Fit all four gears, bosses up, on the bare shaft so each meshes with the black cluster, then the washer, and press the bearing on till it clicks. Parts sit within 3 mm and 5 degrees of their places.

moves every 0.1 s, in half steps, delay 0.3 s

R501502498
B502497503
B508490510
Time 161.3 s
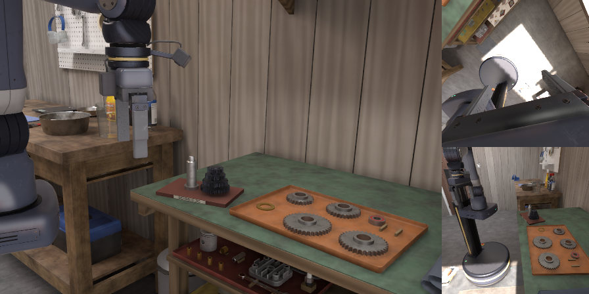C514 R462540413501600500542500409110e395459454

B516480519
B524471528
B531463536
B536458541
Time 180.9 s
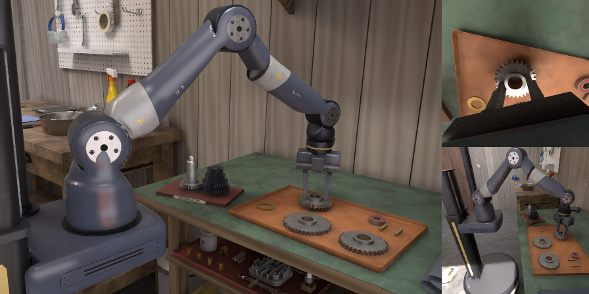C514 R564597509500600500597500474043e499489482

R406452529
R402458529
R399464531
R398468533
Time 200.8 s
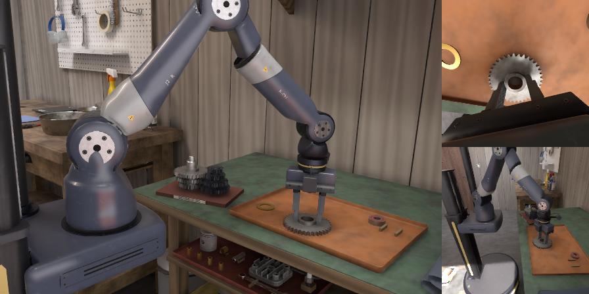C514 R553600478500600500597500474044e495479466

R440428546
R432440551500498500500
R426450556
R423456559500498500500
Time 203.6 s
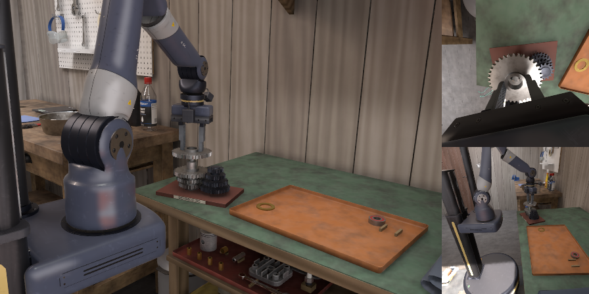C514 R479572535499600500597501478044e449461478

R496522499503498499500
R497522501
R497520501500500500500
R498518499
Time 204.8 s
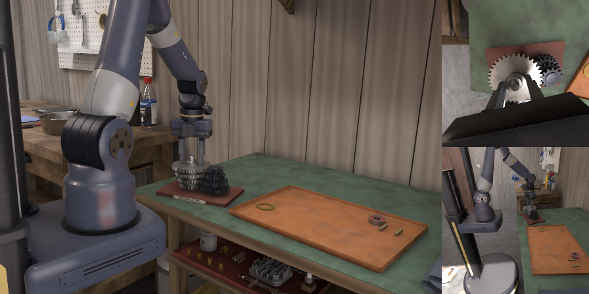C514 R479582535500600501598501478044e451463484

hold
hold
hold
R497502501500500500510
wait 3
R500494500
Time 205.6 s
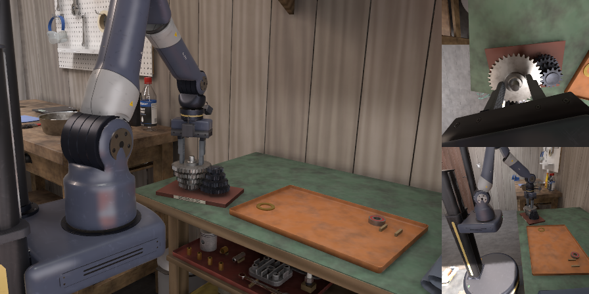C514 R479582535500600501598501478051e451463484

R506478496
R519464488500498500500
R546464474500494500500
R570476460500488500500
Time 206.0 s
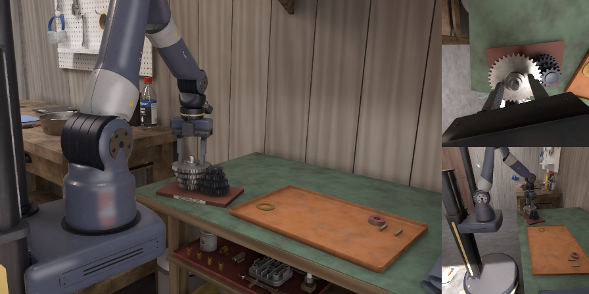C514 R479581535499600501598501478054e451463483

R585496450498484499500
R589516450498484499503
R592528449498482499500
R592536447499480497507
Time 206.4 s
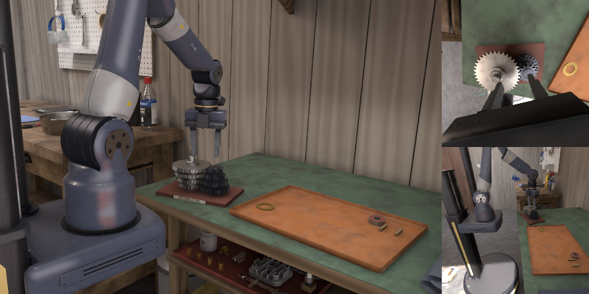C514 R491574528499600501599501484054e452461477

R587542449499480497500
R584546452499482497500
R579552455499484497500
R568552461499488497500
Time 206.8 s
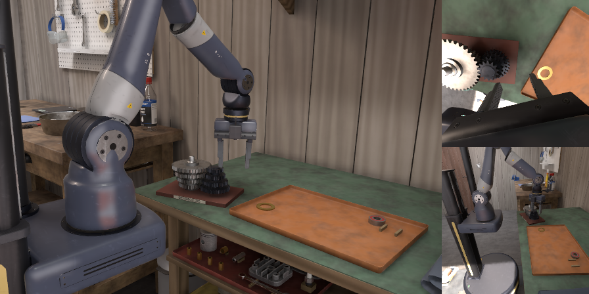C514 R511580517499600501600501498061e462463477

R551550472500492500500
R532544482500494500503
R512536492
R501526498
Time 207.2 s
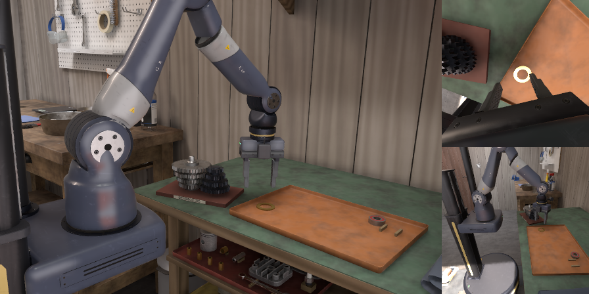C514 R528591508500600500600500509061e476469478

R497514501
R497506501
hold
hold
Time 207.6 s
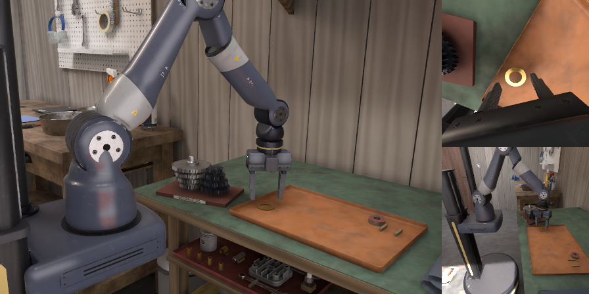C514 R531597506499600500599501511064e483474480

R497514501
R497526501
R497528501
R497522501
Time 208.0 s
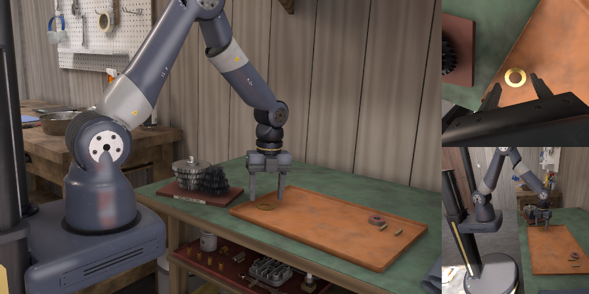C514 R531598506500600500599500511064e483474480

R497514501
hold
hold
R497502501500500500481
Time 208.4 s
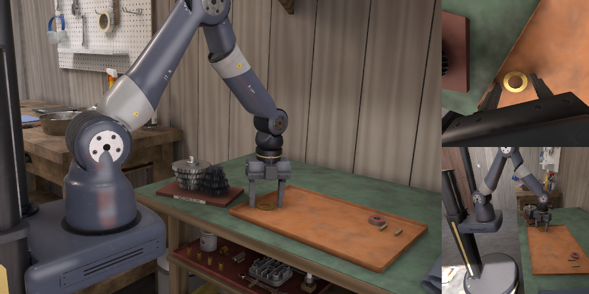C514 R531603506500600500599500511064e486477482

hold
hold
hold
R496502499500500500493
hold
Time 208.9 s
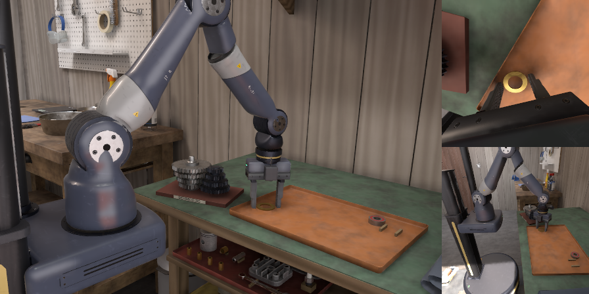C514 R531603506500600500599500511056e486477482

hold
hold
R495482502
R492460505
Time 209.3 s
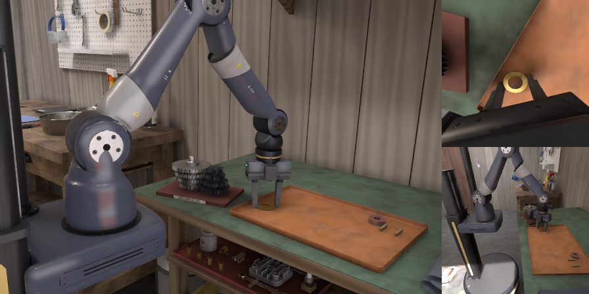C514 R531603506500600500599500511049e486477482

R475436514
R457424523
R441422533
R430432540
R422446543
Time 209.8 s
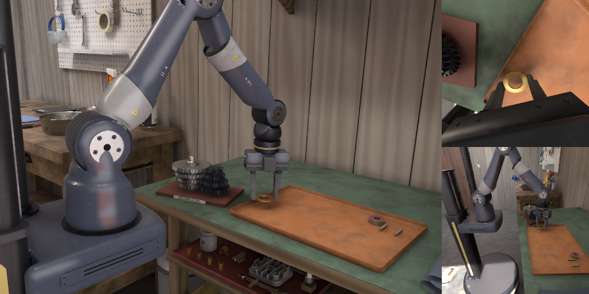C514 R529595507500600500599500510049e480472480

R417452546
R416462548
R413468549
R411474550
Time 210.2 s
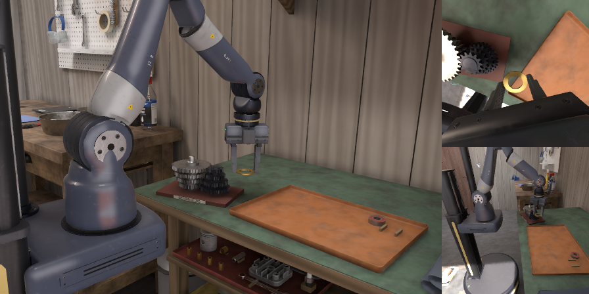C514 R514580515501600500599499511049e465464477

R410480552
R417490546
R430498540
R448508530
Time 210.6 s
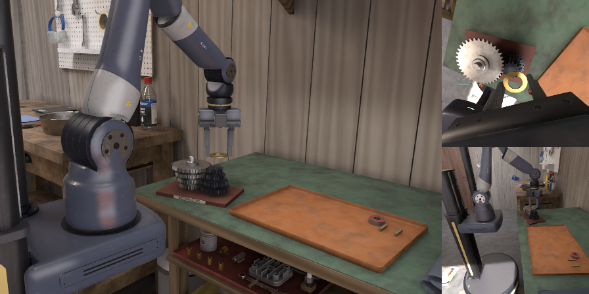C514 R498573524500600500599500511049e454461475

R464516521
R481522510
R492522505
R497516501
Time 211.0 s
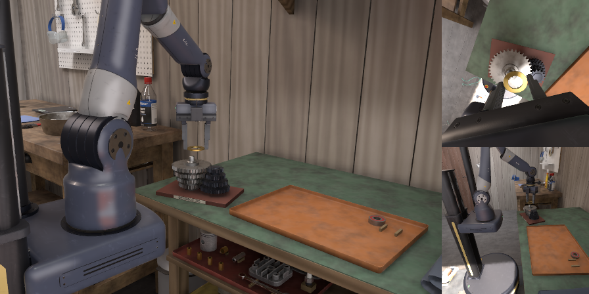C514 R481571534500600500599500511049e448460477

R499508502
R499504502
hold
hold
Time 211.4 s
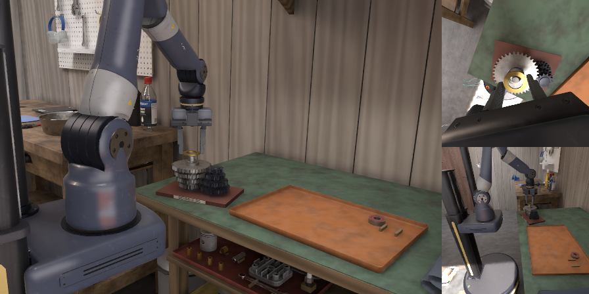C514 R478575535500600500599500511049e449461479

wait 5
R497512501
R497522501
R499524502
R499520502
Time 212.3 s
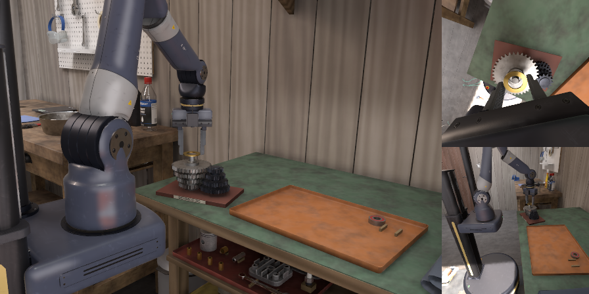C514 R479575535500600501599500511049e449461480

R497518501
R497516501
R498510499
hold
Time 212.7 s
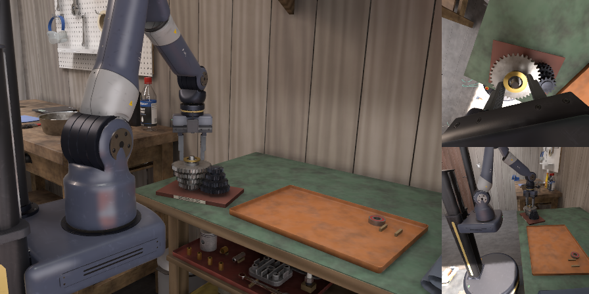C514 R479580535500600500599500511049e451462482

hold
R497502501
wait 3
R497502501500500500510
hold
hold
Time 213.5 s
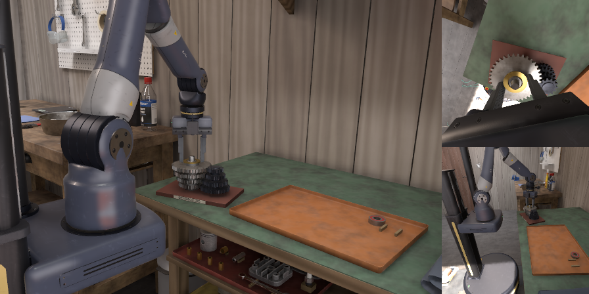C514 R479581535500600501599500511049e451463483

hold
R500494500
R505476498
R518456492
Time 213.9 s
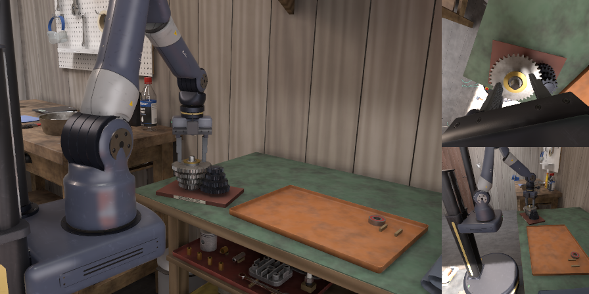C514 R479581535500600501599500511059e451463483

R541446481500502500500
R566446471500504500500
R586460464498506499500
R596478461498506499500
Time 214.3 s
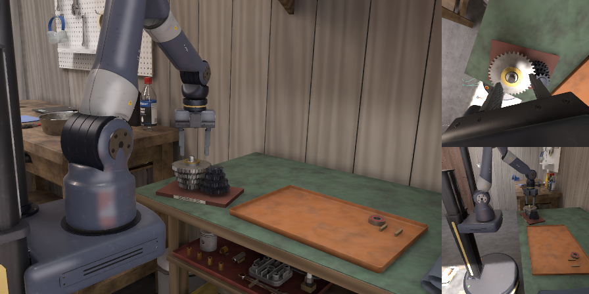C514 R482574534500600501599500510059e450461480

R599494458498508499500
R600502456501510498500
R597506457501510498500
R600512456498510499500
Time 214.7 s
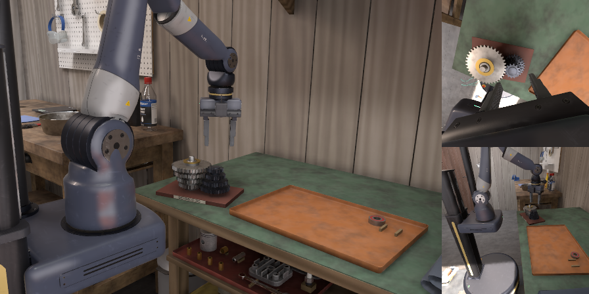C514 R501566526499600500600501506059e453460474

R599518458498510499500
R599520458499510497497
R599522458499510497497
R599524458499512497500
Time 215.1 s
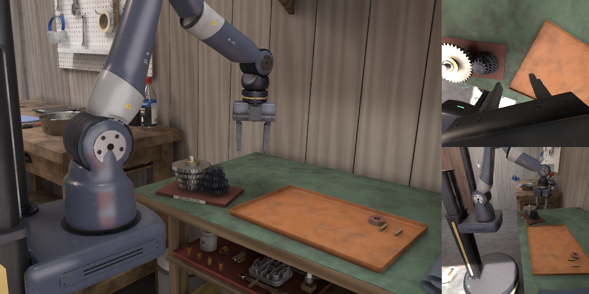C514 R523567516499600500600501499059e464463474

R597528457501512498500
R594528458501510498500
R597530457498510499500
R596532459498510499497
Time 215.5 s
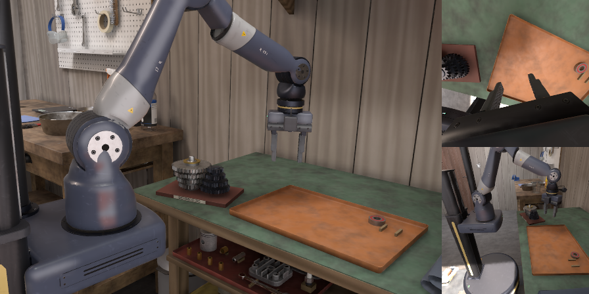C514 R546572507500600500600500490056e478469475

R594534460501510498500
R594536458501510498500
R594538458499508497500
R589538461499506497500
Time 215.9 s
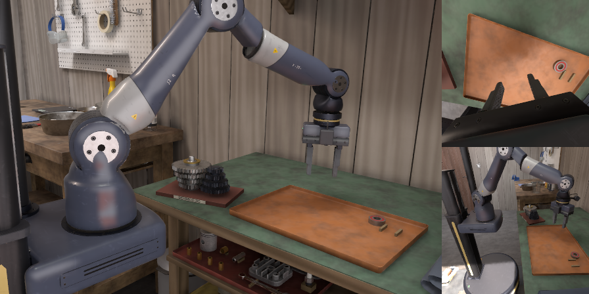C514 R567578498499600500599501483053e493479474

R582540464501506498500
R566538471501506498500
R548534480
R529530485
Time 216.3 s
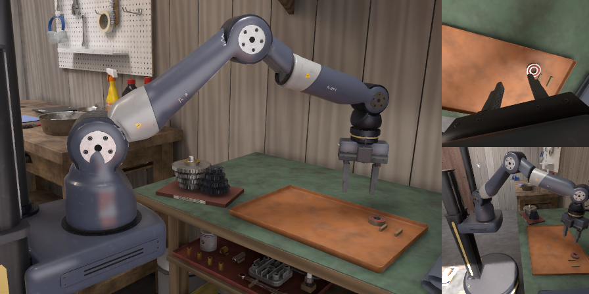C514 R588586489500600500597500477053e508495471

R511526493
R500522500
R497514501
R496506500500502500500
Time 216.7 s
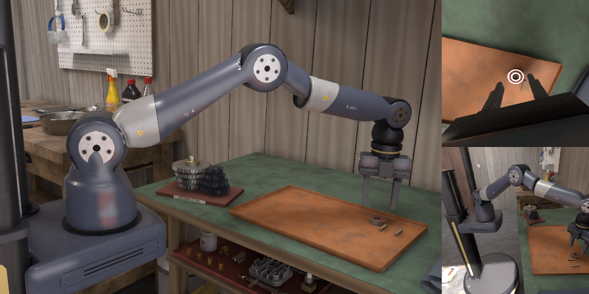C514 R598593484500600500597500475053e517509469

R496502500
hold
hold
hold
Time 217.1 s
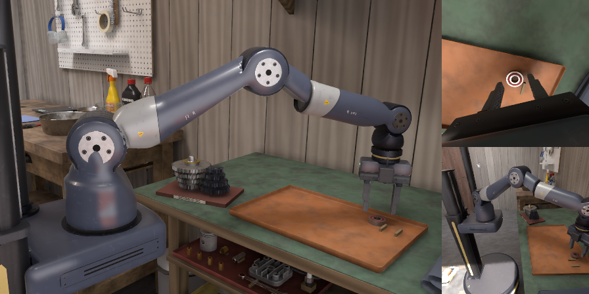C514 R598596484500600500597500474053e518511469

hold
hold
R494498498
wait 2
R496500500
hold
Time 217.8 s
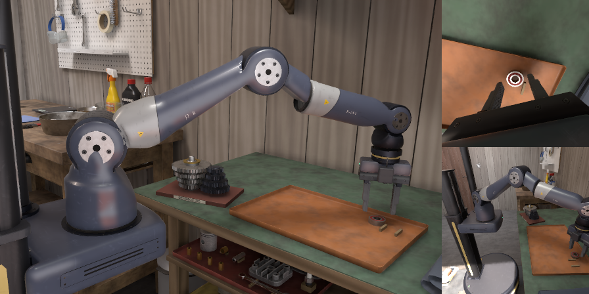C514 R598596484500600500597500474053e517511469

hold
R496512500
R494528498
R494534498
R496528499
R496516500
hold
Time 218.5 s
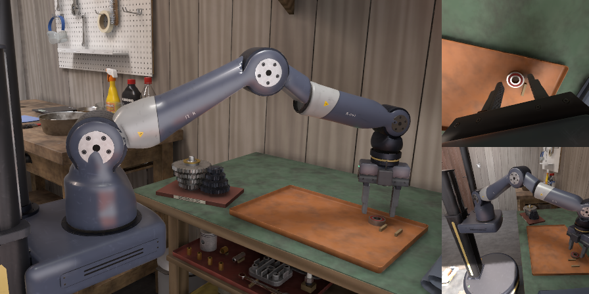C514 R598598484500600500597500474053e518511469

hold
R496500499498500499476
hold
hold
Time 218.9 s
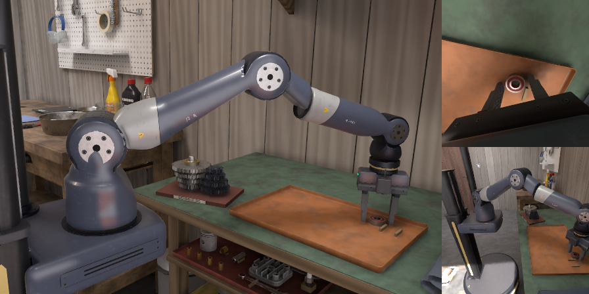C514 R597602484500600500597500474053e518513469

hold
hold
hold
R490478503
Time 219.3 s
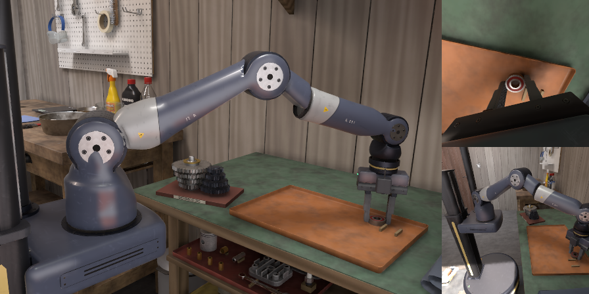C514 R597602484500600500597500474039e518513469

R480456508
R456438520
R431436530
R415440534
R407450538
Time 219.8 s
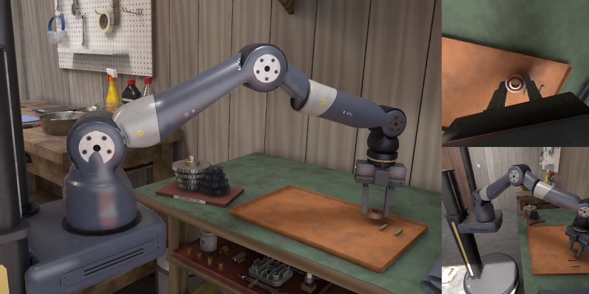C514 R595596485500600500597500474039e517509470

R404460541
R403466543
R398468543
R398472543
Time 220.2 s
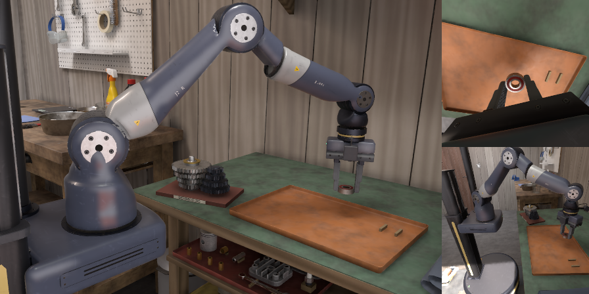C514 R577584493501600499597499474039e504490472

R399476541
R398478543
R398480543
R398482543
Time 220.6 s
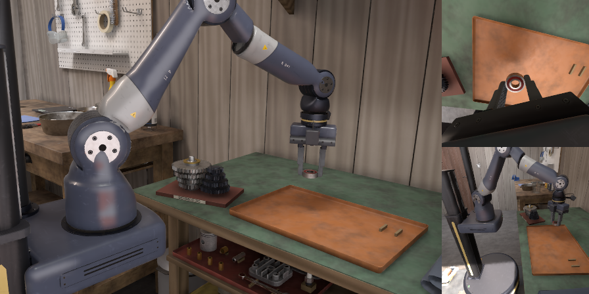C514 R555578502501600499597499474039e489476475

R398484545
R396486544
R396488544
R396490544
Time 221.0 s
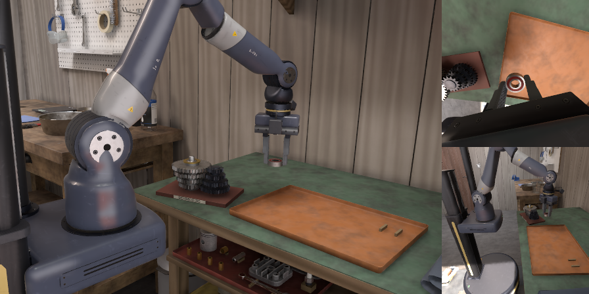C514 R533573512501600499597499474039e474468476

R398492545
R398492545
R397494547
R400498544
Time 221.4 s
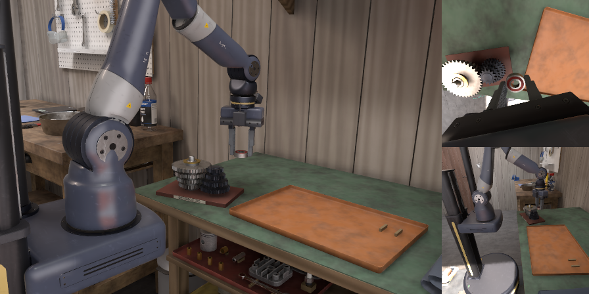C514 R511571521501600499597499474039e461463476

R408502540
R423504535
R443510528
R461514518
